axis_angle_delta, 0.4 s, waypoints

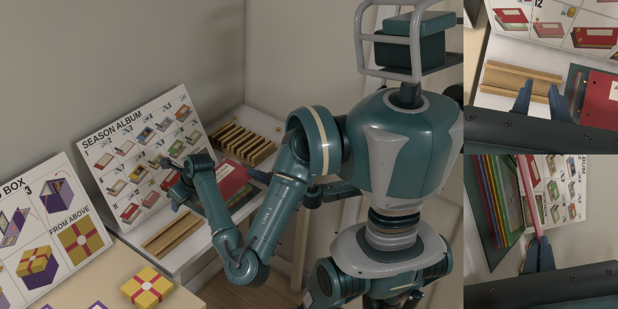R 362 256 68, 73 68 -2, -6 10 99, 2. L 254 503 96, 35 23 -91, 57 -82 1, 28. Base. Camera -867 652 1155, 76 -20 -62, -26 -96 0

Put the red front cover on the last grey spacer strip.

right position: -0.4 0.9 -1.4; rotation: 0.14 0.14 0.98 0.4; gripper: 0.0
left position: 0.0 0.0 0.0
base: 0.0 0.0 0.0
